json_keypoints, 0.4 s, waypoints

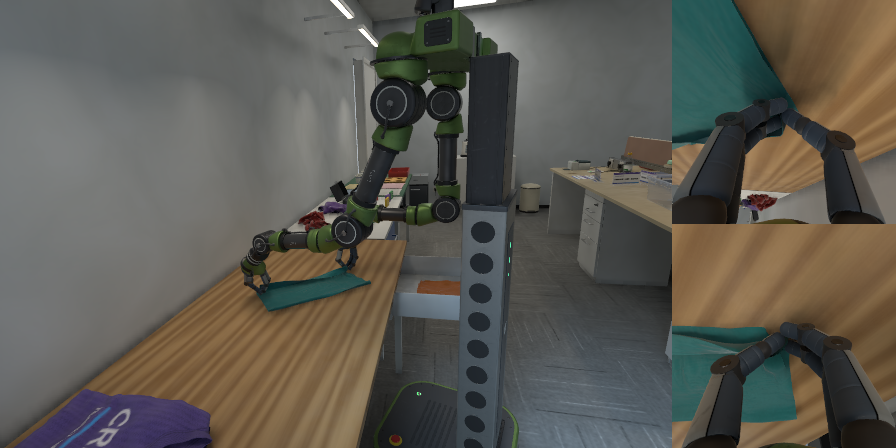R 459 -116 807, 8 -4 -100, -49 -87 -1, 0, tips 0 -8 143, 12 4 145, -12 7 146. L 664 208 805, 14 -28 -95, 90 43 0, 0, tips 0 6 143, 12 -5 145, -12 -8 146. Base. Camera -282 1171 1411, 50 -82 -27, -86 -50 -6
{"right": {"points": [449.7, -111.1, 926.7, 463.9, -106.8, 807.2, 454.2, -124.3, 807.1], "thumb": [0.0, -7.8, 143.4], "index": [11.5, 4.4, 145.4], "middle": [-11.5, 7.2, 146.0]}, "left": {"points": [647.3, 241.9, 918.8, 672.9, 212.4, 804.9, 654.8, 203.8, 804.8], "thumb": [0.0, 6.1, 143.4], "index": [11.5, -5.0, 145.4], "middle": [-11.5, -8.1, 146.0]}, "base": [0.0, 0.0, 0.000]}

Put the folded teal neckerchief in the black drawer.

{"right": {"points": [451.1, -120.8, 926.4, 474.7, -99.9, 807.0, 446.4, -150.9, 806.8], "thumb": [0.0, -28.9, 145.1], "index": [11.5, 26.4, 146.3], "middle": [-11.5, 27.6, 146.4]}, "left": {"points": [654.4, 245.4, 919.1, 697.7, 224.3, 805.2, 644.4, 199.1, 804.9], "thumb": [0.0, 28.6, 145.2], "index": [11.5, -27.5, 146.4], "middle": [-11.5, -27.7, 146.3]}, "base": [-0.1, 0.0, 0.000]}
